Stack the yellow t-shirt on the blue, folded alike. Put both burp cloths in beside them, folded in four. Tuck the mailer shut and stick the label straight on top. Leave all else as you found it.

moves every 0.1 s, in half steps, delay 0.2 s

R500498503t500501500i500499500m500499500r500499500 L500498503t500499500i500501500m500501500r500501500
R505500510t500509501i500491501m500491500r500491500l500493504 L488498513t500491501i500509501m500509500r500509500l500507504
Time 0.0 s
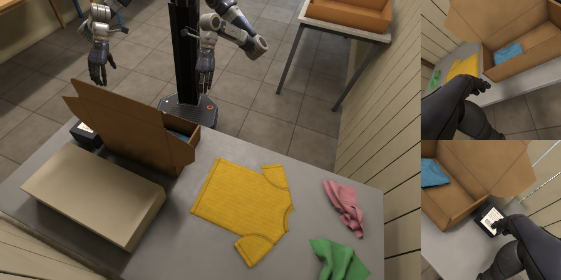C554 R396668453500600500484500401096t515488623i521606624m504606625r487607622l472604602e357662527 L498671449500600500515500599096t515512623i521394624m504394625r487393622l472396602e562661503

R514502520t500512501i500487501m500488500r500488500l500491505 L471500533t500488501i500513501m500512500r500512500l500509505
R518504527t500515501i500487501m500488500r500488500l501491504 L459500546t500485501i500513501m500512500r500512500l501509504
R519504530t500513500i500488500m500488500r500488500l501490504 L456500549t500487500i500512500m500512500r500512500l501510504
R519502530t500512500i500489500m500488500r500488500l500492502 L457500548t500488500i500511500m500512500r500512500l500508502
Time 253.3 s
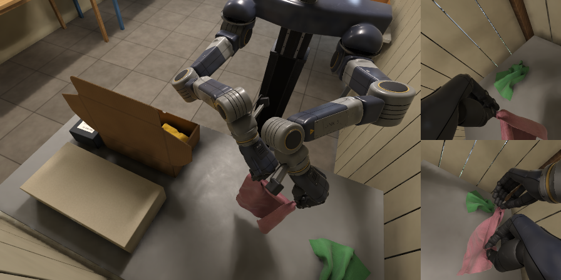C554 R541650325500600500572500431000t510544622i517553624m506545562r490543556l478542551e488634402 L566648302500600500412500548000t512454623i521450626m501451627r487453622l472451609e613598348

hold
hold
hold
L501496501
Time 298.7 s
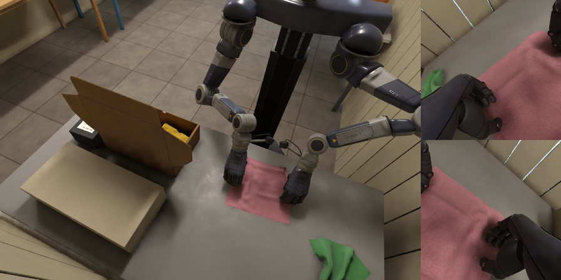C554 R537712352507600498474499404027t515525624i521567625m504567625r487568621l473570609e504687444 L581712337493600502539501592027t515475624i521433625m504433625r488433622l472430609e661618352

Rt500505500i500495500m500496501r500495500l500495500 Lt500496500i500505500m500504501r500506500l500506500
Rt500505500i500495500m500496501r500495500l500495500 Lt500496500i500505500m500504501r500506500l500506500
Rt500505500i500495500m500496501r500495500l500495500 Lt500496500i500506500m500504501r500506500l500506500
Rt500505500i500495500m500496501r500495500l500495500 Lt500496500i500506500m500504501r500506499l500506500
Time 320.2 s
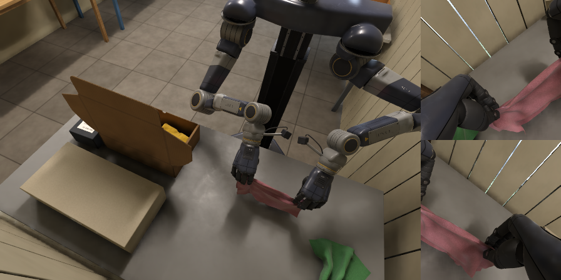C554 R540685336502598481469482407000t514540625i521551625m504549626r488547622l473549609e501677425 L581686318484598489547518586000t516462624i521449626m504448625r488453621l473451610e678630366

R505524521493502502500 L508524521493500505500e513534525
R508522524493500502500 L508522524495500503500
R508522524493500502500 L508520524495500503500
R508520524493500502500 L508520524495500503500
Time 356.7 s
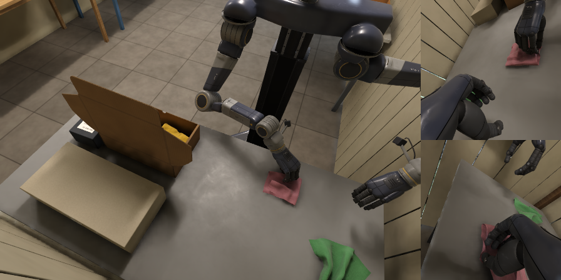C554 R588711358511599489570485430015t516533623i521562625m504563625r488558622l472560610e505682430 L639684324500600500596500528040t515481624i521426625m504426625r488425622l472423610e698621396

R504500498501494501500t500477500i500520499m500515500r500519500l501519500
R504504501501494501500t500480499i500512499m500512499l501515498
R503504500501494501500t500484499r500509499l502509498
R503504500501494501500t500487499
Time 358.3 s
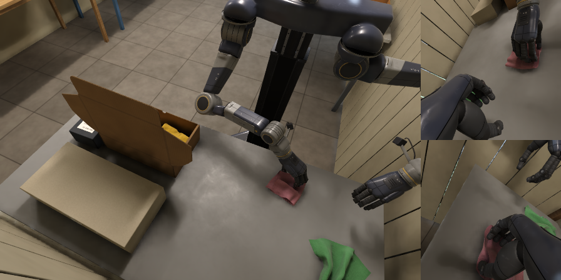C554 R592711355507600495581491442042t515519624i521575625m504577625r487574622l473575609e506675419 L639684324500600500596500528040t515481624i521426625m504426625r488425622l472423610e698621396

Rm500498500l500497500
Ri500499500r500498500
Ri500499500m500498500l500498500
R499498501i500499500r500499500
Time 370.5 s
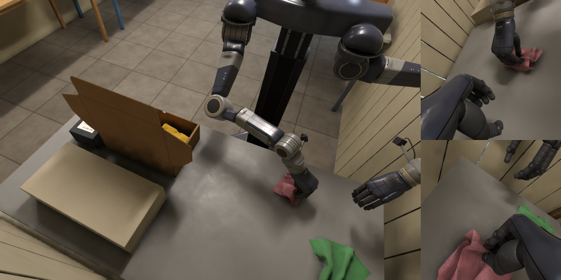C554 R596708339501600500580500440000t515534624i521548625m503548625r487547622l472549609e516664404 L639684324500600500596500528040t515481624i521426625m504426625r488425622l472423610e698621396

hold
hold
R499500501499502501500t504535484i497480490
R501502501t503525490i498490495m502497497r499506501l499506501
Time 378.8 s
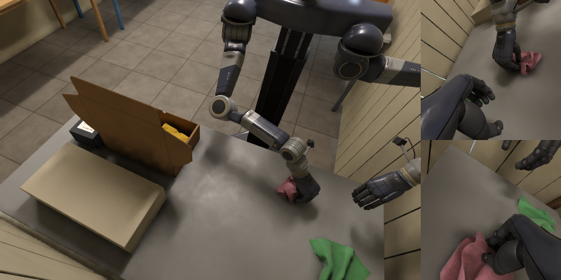C554 R598712337498600502573503431000t516534624i521548625m504549626r487547621l472550609e520664403 L639684324500600500596500528040t515481624i521426625m504426625r488425622l472423610e698621396

hold
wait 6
R497490506
R495480509
R495472506t504537482
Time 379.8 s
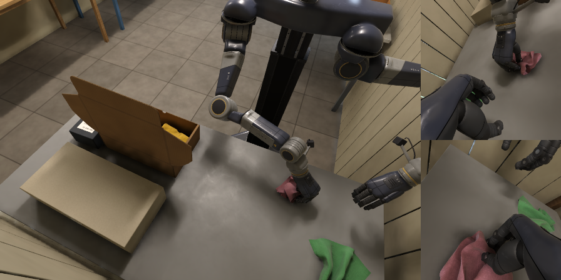C554 R598711337498600502573503431000t516534624i521549625m505549626r487547621l472550609e519664403 L639684324500600500596500528040t515481624i521426625m504426625r488425622l472423610e698621396

R495468506
R495466506
R495466506503500500500
R497466506
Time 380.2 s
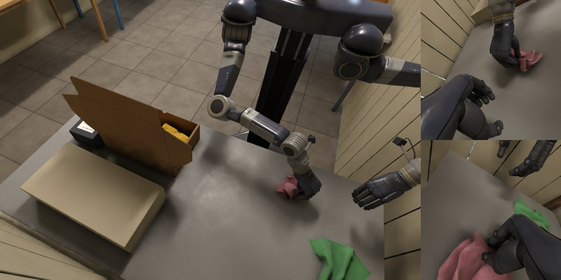C554 R597704338498600502573503431000t516535624i522549625m505549626r487547621l472550609e518663402 L639684324500600500596500528040t515481624i521426625m504426625r488425622l472423610e698621396

R497470506
R496480504
hold
hold
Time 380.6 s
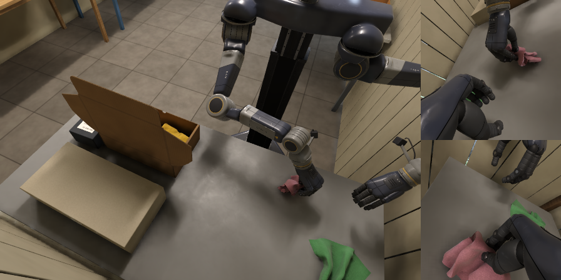C554 R596699339498600503573504431000t516535624i522549625m505549626r487547621l472550609e517661401 L639684324500600500596500528040t515481624i521426625m504426625r488425622l472423610e698621396

R500500503
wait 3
R491472508497504500500
R481444512497506500500
R477432514497506497500e477482493
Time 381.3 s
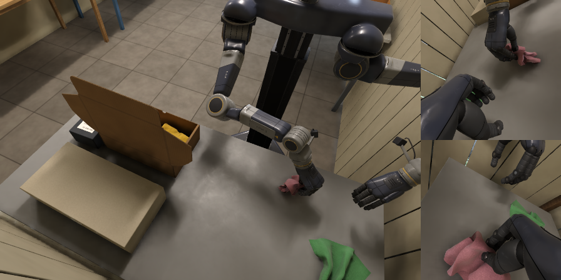C554 R596697339498600503572504430000t516535624i522549625m505549626r487547621l472550609e516661401 L639684324500600500596500528040t515481624i521426625m504426625r488425622l472423610e698621396

R478434515497506497500e477480493
R480434514499506499500
R475436516499508499500
R456450525499508499500
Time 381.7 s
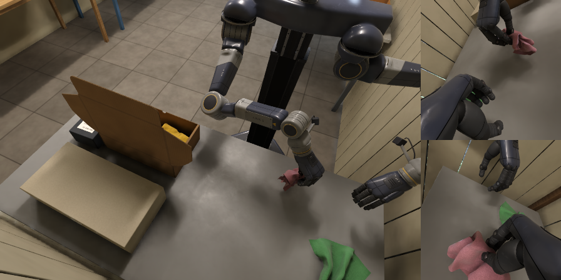C554 R591682342499600501568501427000t516535624i522549625m505549626r487547621l472550609e511657400 L639684324500600500596500528040t515481624i521426625m504426625r488425622l472423610e698621396

R435464533500510500500
R426470538500512500500
R424470540500512500500e451504528
R424470537501512501500
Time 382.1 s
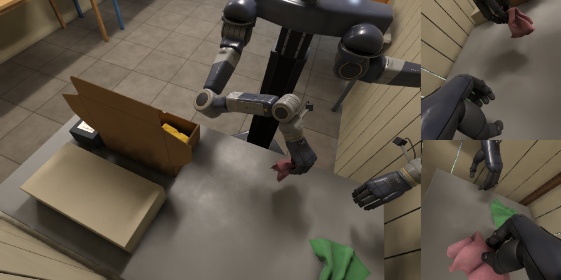C554 R579673348500600500562500422000t516535624i522549625m505549626r487547621l472550609e503658404 L639684324500600500596500528040t515481624i521426625m504426625r488425622l472423610e698621396

R426470538501512501500
R426470538500512500500
R426468538500512500500
R426470538501512501500
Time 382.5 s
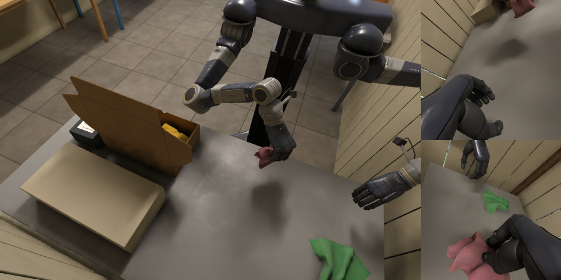C554 R562666356500600499554499416000t516535624i522549625m505549626r487547621l472550609e493659411 L639684324500600500596500528040t515481624i521426625m504426625r488425622l472423610e698621396

R425470535501512501500e461494532
R425470535501512501500e459492533
R426470538501512501500
R424482540500514500500
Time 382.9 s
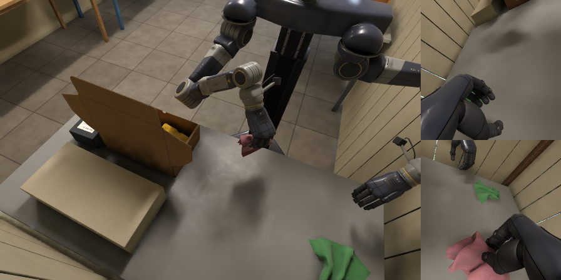C554 R545660363500600500546500411000t516535624i522549625m505549626r487547621l472550609e484659419 L639684324500600500596500528040t515481624i521426625m504426625r488425622l472423610e698621396

R421492540500516500500
R420496538501518501500e462502560
R423498538501520501500e453490568
R423498538500520500500e452482578
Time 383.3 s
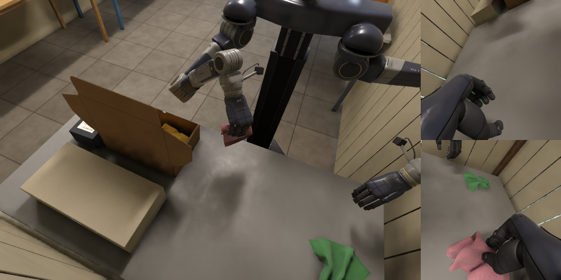C554 R526657372500600500533500406000t515535624i522549625m505549626r487547621l472550609e477661431 L639684324500600500596500528040t515481624i521426625m504426625r488425622l472423610e698621396

R421498540500520500500e466492577
R421498540500520500500e481502572
R423498538500518500500e480494576
R421498537501518501500e484492575
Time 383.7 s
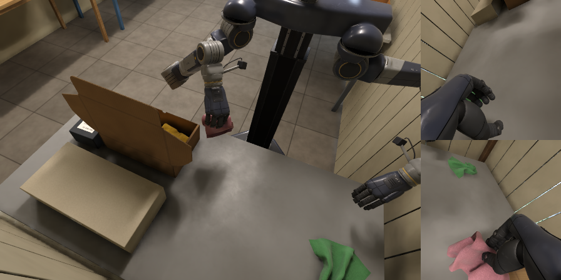C554 R511657380500600499520499402000t515535624i522549625m505549626r487547621l472550609e469660448 L639684324500600500596500528040t515481624i521426625m504426625r488425622l472423610e698621396

R420496538501520501500e496502564
R421496540500520500500e505510558
R423498538500520500500e509510553
R423498538500518500500e503496559
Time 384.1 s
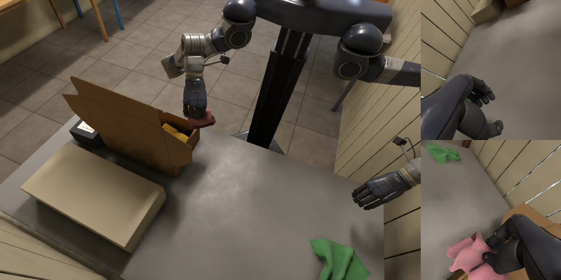C554 R491656389500600500503500400000t515535624i522549625m505549626r487547621l472550609e468660463 L639684324500600500596500528040t515481624i521426625m504426625r488425622l472423610e698621396

R423498538501518501500e499486564
R423502538501518501500e506492554
R424504534500516500500e512502540
R427506531500516500500e513506533
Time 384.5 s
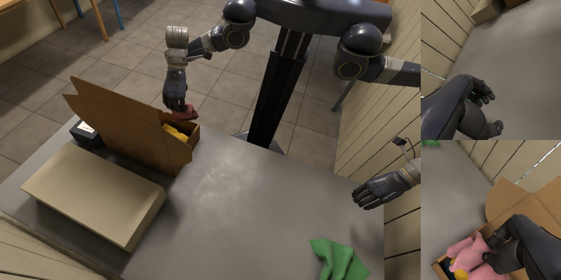C554 R474656397500600500490500401000t515535624i522549625m505549626r487547621l472550609e469659476 L639683324500600500596500528040t515481624i521426625m504426625r488425622l472423610e698621396

R427506531500516500500e510504528
R425506532499516501500e510502525
R425504532499516501500
R427504534501514501500
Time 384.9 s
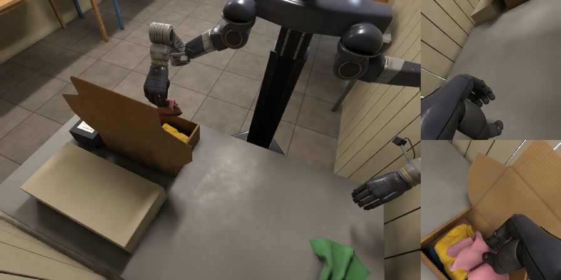C554 R459658403500600500479500402000t515535624i522549625m505549626r487547621l472550609e472660483 L639684324500600500596500528040t515481624i521426625m504426625r488425622l472423610e698621396

R427506534501514501500
R427506531500516500500
R428510529500516500500
R435530525499516501500
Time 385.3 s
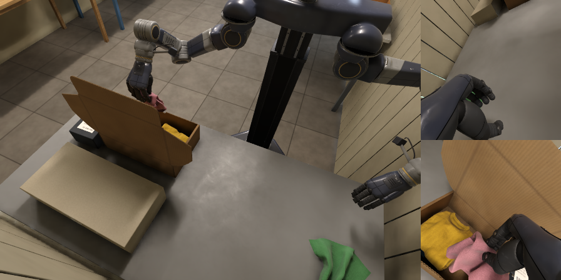C554 R443659409500600500468500405000t515535624i522549625m505549626r487547621l472550609e473659486 L639683324500600500596500528040t515481624i521426625m504426625r488425622l472423610e698621396

R447550517499514501500
R471538509
hold
hold
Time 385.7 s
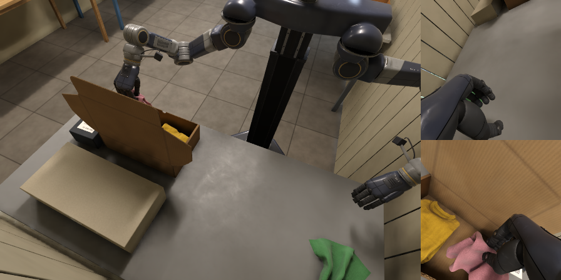C554 R431667413500600500459500409000t514535624i522549625m505549626r487547621l472550609e476663487 L638683324500600500596500528040t515481624i521426625m504426625r488425622l472423610e698621396

hold
hold
hold
hold
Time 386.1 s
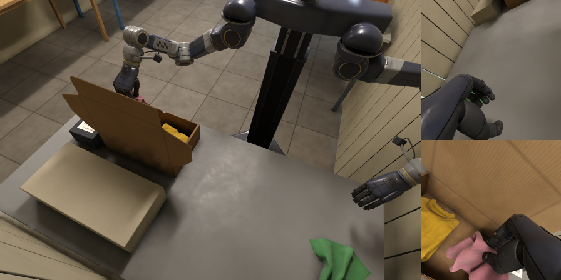C554 R431667413500600500460500409000t514535624i522549625m505549626r487547621l472550609e476663487 L639683324500600500596500528040t515481624i521426625m504426625r488425622l472423610e698621396

hold
hold
R499520501
R493542502
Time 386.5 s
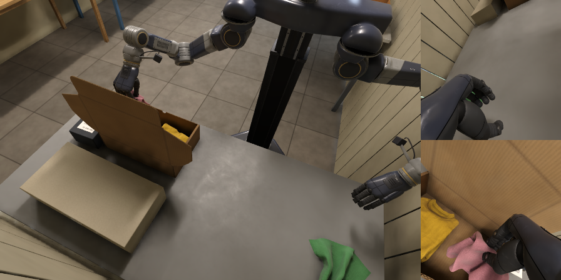C554 R431668413499600500460499409000t514535624i522549625m505549626r487547621l472550609e476663487 L639683324500600500596500528040t515481624i521426625m504426625r488425622l472423610e698621396

R490550502
R490548502
R492548503
R493546502
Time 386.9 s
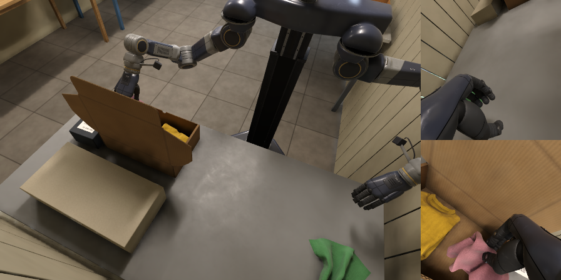C554 R429679413500600500460500409000t514535624i522549625m505549626r487547621l472550609e480668486 L639683324500600500596500528040t515481624i521426625m504426625r488425622l472423610e698621396

R494538500504500498500
R496528496505500497500
R497524495505500497500
R500522494504500498500
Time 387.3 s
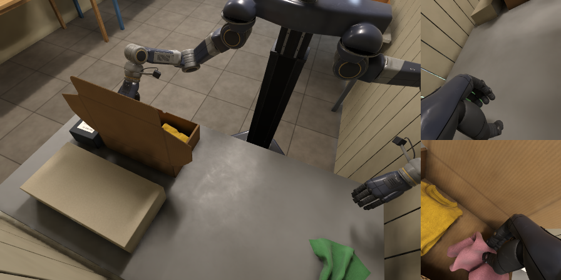C554 R428686413501600502460502409000t514535624i522549625m505549626r487547621l472550609e482671485 L639683324500600500596500528040t515481624i521426625m504426625r488425622l472423610e698621396

R500522494504500498500
R500522494504500498500
R498522490504500498500
R498522487504500498500
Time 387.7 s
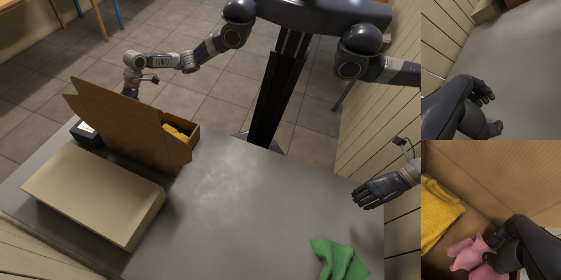C554 R428691411503600506460506409000t514535624i522549625m505549626r487547621l472550609e482671483 L639683324500600500596500528040t515481624i521426625m504426625r488425622l472423610e698621396

R498522487504500498500
R496522486504500498500
R498520485504502498500e491494492
R498520485504502498500
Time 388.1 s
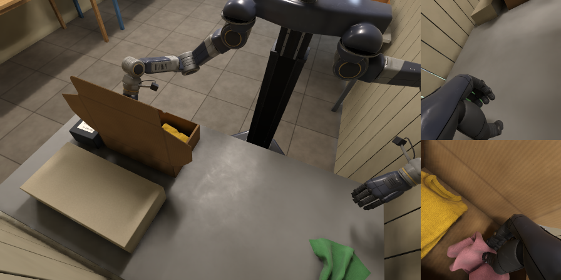C554 R427697408504599509460510409000t514535624i522549625m505549626r487547621l472550609e481671481 L639683324500600500596500528040t515481624i521426625m504426625r488425622l472423610e698621396

R498520487504500498500
R496522486503500500500
R498520482
R497520479
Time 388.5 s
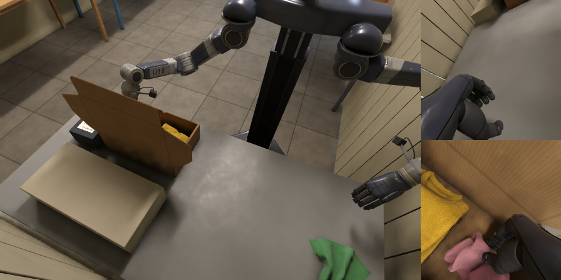C554 R426702405505599512460513409000t514535624i522549625m505549626r487547621l472550609e479670479 L639683324500600500596500528040t515481624i521426625m504426625r488425622l472423610e698621396

R497520479500500500500
R497520479
R496520478
R496518480
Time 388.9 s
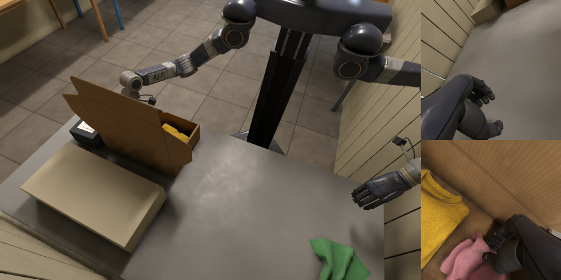C554 R425706399506599513460514409000t514535624i522549625m505549626r487547621l472550609e479671475 L639683324500600500596500528040t515481624i521426625m504426625r488425622l472423610e698621396

R499510489
hold
R501498501
hold
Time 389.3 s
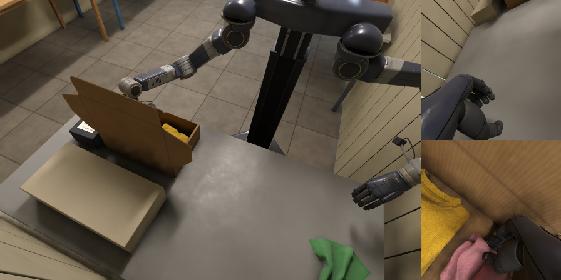C554 R425709397505599513460514410000t514535624i522549625m505549626r487547621l472550609e478671473 L639683324500600500596500528040t515481624i521426625m504426625r488425622l472423610e698621396

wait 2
R499498499493498502500t505534484i497480490m500490494r500501500l500500501
R496498496488498505500t503521492i498492496m500499497r500507501l499506501
R496498496486500506500t501502499i500509500m501512500r499517502l499515501
R497500497488500505500t501492501i500515501m501515500r500517500l500517500
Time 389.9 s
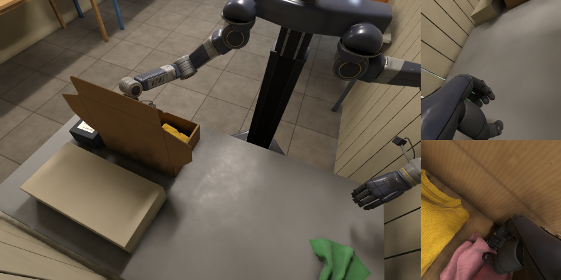C554 R425709396504599509460510409000t514535624i521549625m502549626r487548621l472550609e480672474 L639684324500600500596500528040t515481624i521426625m504426625r488425622l472423610e698621396

R497500495490500505500t501489501i500517500m501514499
R497498495490500505500t500490501i500511500m500508500r501505499l501506499
R497498495490500505500t500496500i500503499m500503500
R497498497490500505500
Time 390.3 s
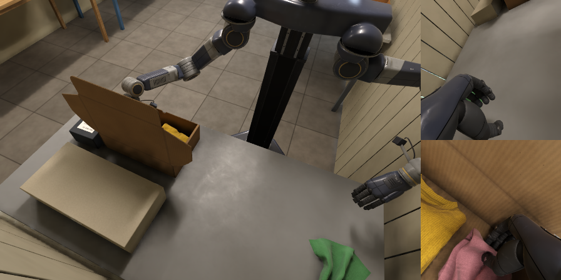C554 R423709394500600500460500408024t515528624i521567626m504567625r487566622l472568609e482675474 L639683324500600500596500528040t515481624i521426625m504426625r488425622l472423610e698621396

R497500497492500503500t500501500i500499500m500499500
R497500495493500502500
R497498495493500502500
R497498495492500503500
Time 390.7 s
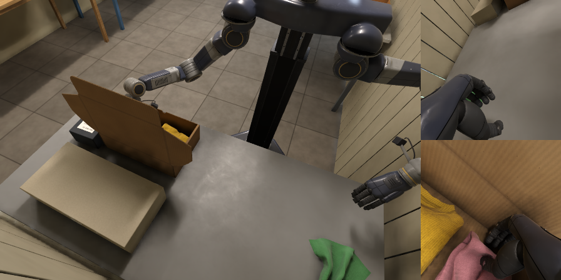C554 R423709393497600494460493408025t515527624i521567625m504567625r488567622l472569609e484676475 L639683324500600500596500528040t515481624i521426625m504426625r488425622l472423610e698621396

R497498495492500503500
R497500495495500503500
R499500499496502502500
R500498500m500501500
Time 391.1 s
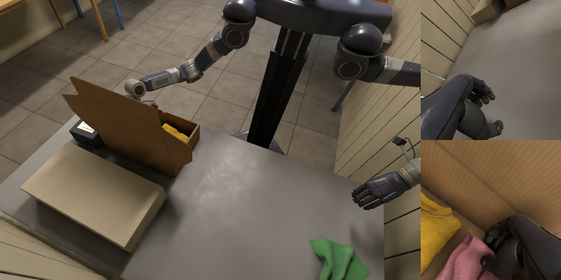C554 R422709391495599488461488409024t515527624i521567625m504566625r488567622l472569609e486677474 L639683324500600500596500528040t515481624i521426625m504426625r488425622l472423610e698621396

R500498500500500500500e495496506
hold
hold
hold
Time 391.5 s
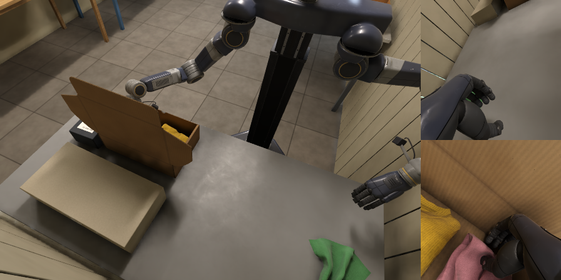C554 R422709390495599487460486409024t515527624i521567625m504566625r488567622l472569609e485677475 L639684324500600500596500528040t515481624i521426625m504426625r488425622l472423610e698621396

R502482504t500497500i500503500m500503500r500503500l501503500
R502466507m500504500
R502460507i500502500m500502500l500502500
R502460510
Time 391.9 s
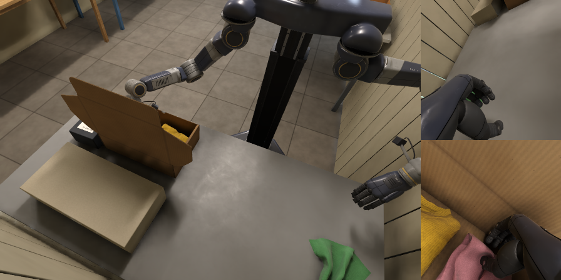C554 R422706391495599487460486409027t515526624i521568625m504568625r488568622l473570609e485676476 L639683324500600500596500528040t515481624i521426625m504426625r488425622l472423610e698621396

R501458525507500498500
R501456541514500494500
R498454547517498493500
R500456545515498492500
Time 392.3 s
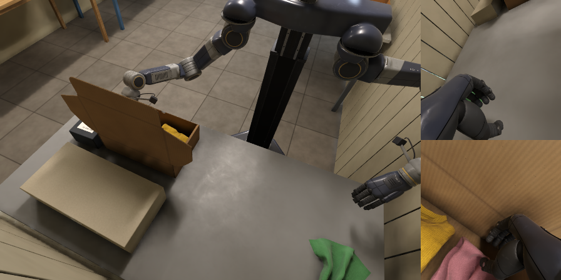C554 R422696396497600493460492409030t515525624i521569625m504569625r488570622l472571609e481673478 L639684324500600500596500528040t515481624i521426625m504426625r488425622l472423610e698621396

R502472528510500495500
hold
hold
hold
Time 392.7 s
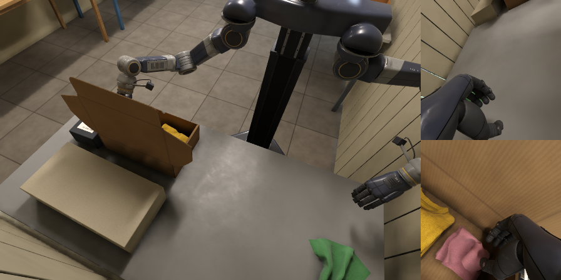C554 R422690402500600500460500408030t515525624i521569625m504569625r488570622l472571609e478669479 L639683324500600500596500528040t515481624i521426625m504426625r488425622l472423610e698621396

hold
R503502500500486500500t500501500r500499500l500499500
R506504500503472500500i500499500m500499500e487484502
R508504500503466500500
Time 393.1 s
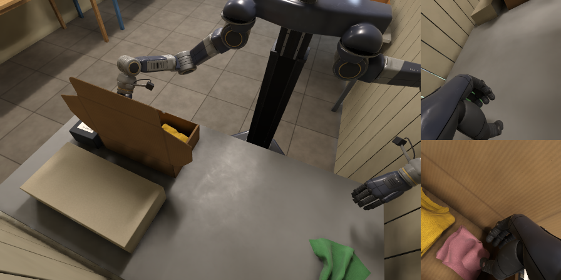C554 R422690402500600500464500407030t515525624i521569625m504569625r488570622l472571609e477669479 L639683324500600500596500528040t515481624i521426625m504426625r488425622l472423610e698621396

R508504500503466500500
R508504500503466500500
R508504500503466500500
R508504500503466500500
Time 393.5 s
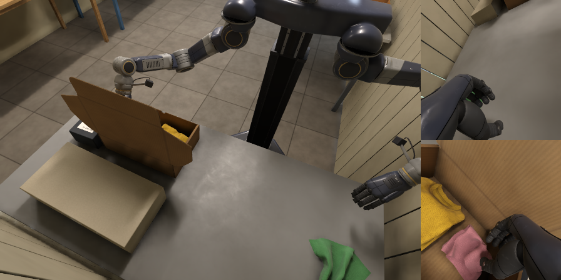C554 R424691402500600503486503401028t515525624i521568625m504568625r488569622l472571609e474665478 L639683324500600500596500528040t515481624i521426625m504426625r488425622l472423610e698621396

R507504501503468500500
R508504500503468500500
R508506500503466500500
R508504500503466500500
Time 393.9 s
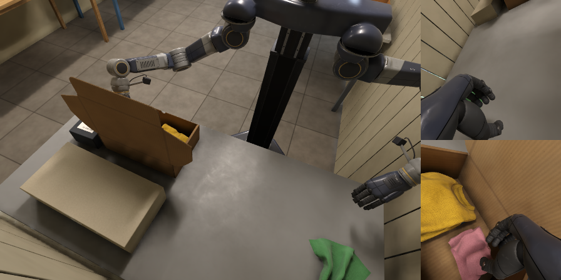C554 R426693401499600505515505401028t515525624i521568625m504568625r488569622l472571609e471662476 L639683324500600500596500528040t515481624i521426625m504426625r488425622l472423610e698621396

R508506500503468500500
R504514496503470500500e483480482
R500520492504474501500
R498524490503476503500
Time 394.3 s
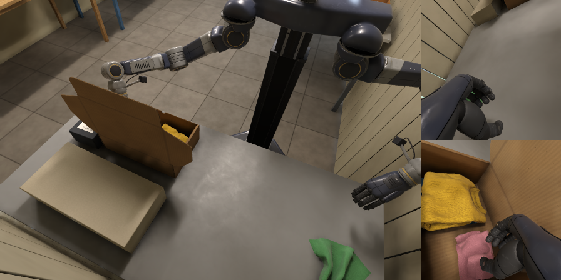C554 R427695401497600507540507408028t515525624i521568625m504568625r488569622l472571609e468658472 L639684324500600500596500528040t515481624i521426625m504426625r488425622l472423610e698621396

R500524492503474503500
R500524492503474503500
R498524493503478503500
R498524496503486503500
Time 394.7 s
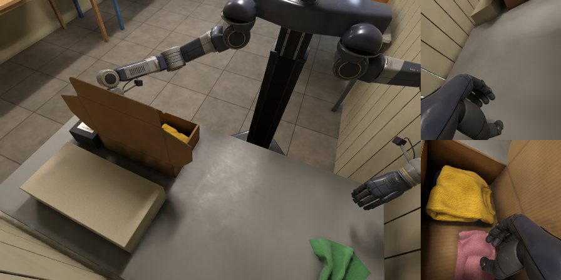C554 R427700399494599508555510417028t515525624i521568625m504568625r488569622l472571609e465656466 L638683324500600500596500528040t515481624i521426625m504426625r488425622l472423610e698621396

R500522500
R501520501
R501520501
R501522501
